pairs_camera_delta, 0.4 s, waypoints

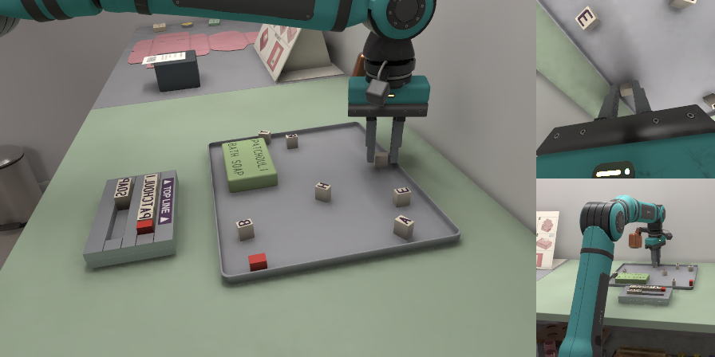R 183 -40 643, 8 85 52, -98 -3 20, 24. Camera 349, -8 -85 -52

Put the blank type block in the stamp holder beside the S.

position x=-1 y=-9 z=-5 grip=-24
